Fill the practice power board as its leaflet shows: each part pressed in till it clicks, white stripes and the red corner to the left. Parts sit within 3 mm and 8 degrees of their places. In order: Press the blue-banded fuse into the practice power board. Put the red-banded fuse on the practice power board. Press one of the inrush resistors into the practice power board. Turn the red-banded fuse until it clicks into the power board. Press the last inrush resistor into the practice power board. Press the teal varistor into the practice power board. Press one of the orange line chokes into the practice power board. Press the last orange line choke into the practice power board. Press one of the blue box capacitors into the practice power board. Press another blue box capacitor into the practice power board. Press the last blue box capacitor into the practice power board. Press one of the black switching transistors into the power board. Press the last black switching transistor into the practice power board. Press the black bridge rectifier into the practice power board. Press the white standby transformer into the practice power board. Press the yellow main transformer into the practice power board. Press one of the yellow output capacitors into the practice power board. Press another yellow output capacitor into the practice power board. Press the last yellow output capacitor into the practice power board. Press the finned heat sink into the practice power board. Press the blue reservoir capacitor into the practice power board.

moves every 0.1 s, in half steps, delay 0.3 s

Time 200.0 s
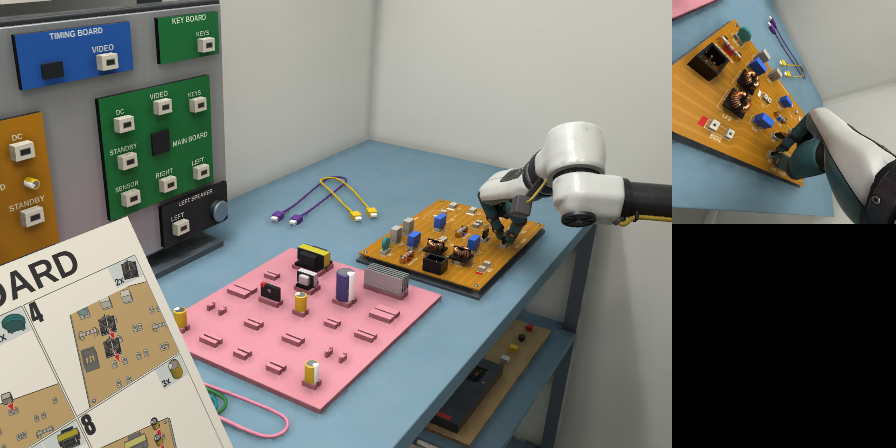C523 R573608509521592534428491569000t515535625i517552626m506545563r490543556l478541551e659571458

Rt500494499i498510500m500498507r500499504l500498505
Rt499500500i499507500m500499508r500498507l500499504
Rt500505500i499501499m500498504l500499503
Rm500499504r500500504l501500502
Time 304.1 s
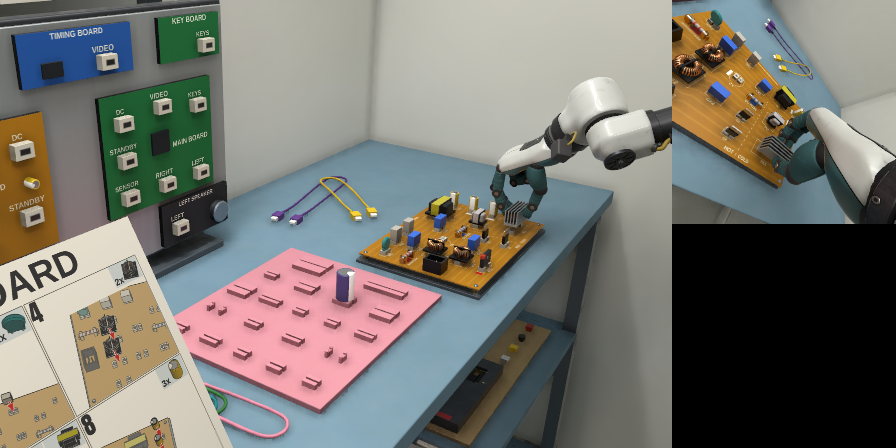C523 R582604526511598518416499555016t515531624i524563625m506563625r490542556l478542551e670532481

R498502499
R498502499
R498502499
R498502499
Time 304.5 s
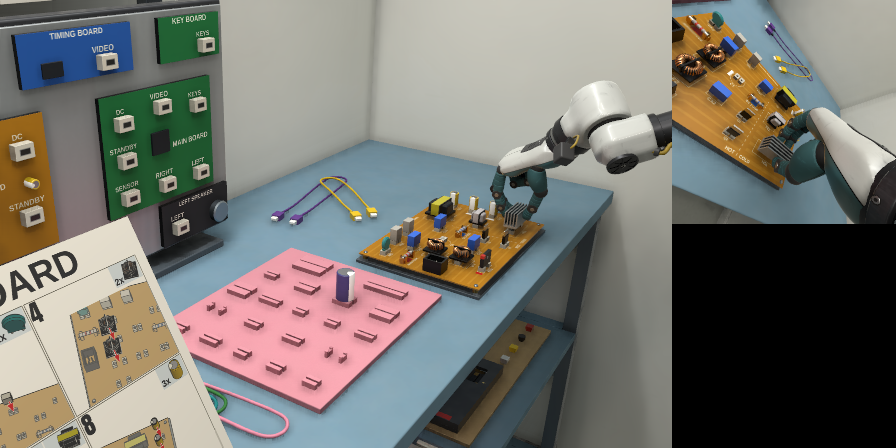C523 R582605526510598518416498554016t515531624i524563625m506563625r490542556l478542551e671533480

hold
hold
hold
R498500496
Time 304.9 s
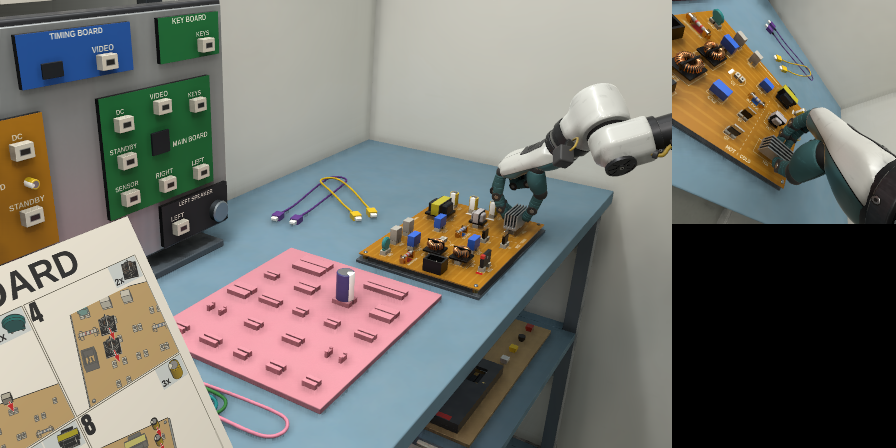C523 R582606526510598518416498554016t515531624i524563625m506563625r490542556l478542551e671533479

R498504496
R498508499
R498508499
R500508497
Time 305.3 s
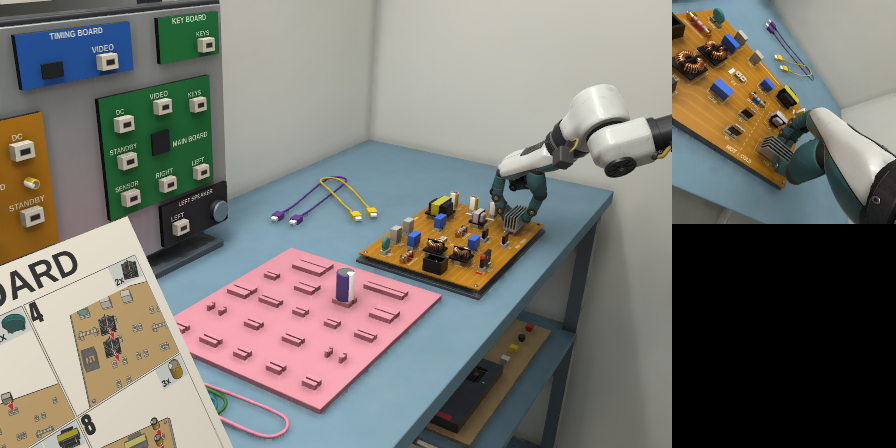C523 R582607526510598519416498554016t515531624i524563625m506563625r490542556l478542551e670534479

R500508497500500500500t504518494r500501499
hold
hold
R500504497
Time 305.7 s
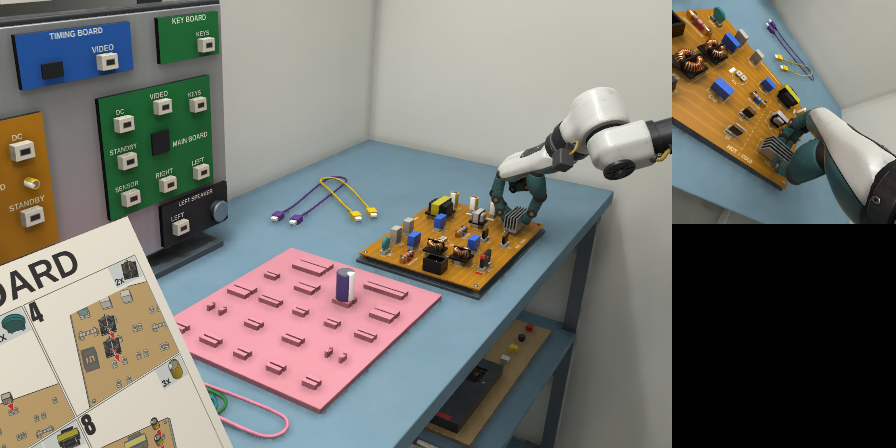C523 R582607526509598519416497554016t515531624i524562625m506562625r490543556l478542551e670535478

R500498497
R500496497
R500494497
hold
R498494496
